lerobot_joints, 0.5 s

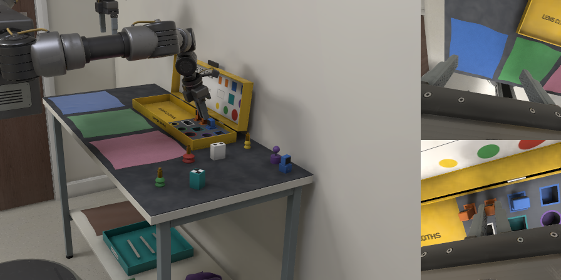R joints 95 11 -107 66 -67 -6 149, 698 -138 857, 34 -1 -94, -4 -100 0, 15. L joints 139 30 -134 91 -74 41 140, 541 330 1093, 0 0 -100, 0 -100 0, 110. Torso joints 661. Base. Camera -215 -1605 1436, 50 78 -36, 85 -53 2
{"right_j1.pos": 95.0, "right_j2.pos": 11.0, "right_j3.pos": -106.6, "right_j4.pos": 66.0, "right_j5.pos": -67.2, "right_j6.pos": -6.0, "right_j7.pos": 148.5, "right_grip.pos": 14, "left_j1.pos": 138.8, "left_j2.pos": 29.8, "left_j3.pos": -134.2, "left_j4.pos": 91.0, "left_j5.pos": -74.5, "left_j6.pos": 40.5, "left_j7.pos": 140.3, "left_grip.pos": 100, "t1.pos": 661.0, "forward.pos": 0.0, "left.pos": 0.0, "turn_left.pos": 0.0}

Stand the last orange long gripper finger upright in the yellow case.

{"right_j1.pos": 94.9, "right_j2.pos": 10.9, "right_j3.pos": -106.6, "right_j4.pos": 65.9, "right_j5.pos": -67.1, "right_j6.pos": -6.0, "right_j7.pos": 148.4, "right_grip.pos": 27, "left_j1.pos": 138.8, "left_j2.pos": 29.8, "left_j3.pos": -134.2, "left_j4.pos": 91.0, "left_j5.pos": -74.5, "left_j6.pos": 40.5, "left_j7.pos": 140.3, "left_grip.pos": 100, "t1.pos": 661.0, "forward.pos": 0.0, "left.pos": 0.0, "turn_left.pos": 0.0}
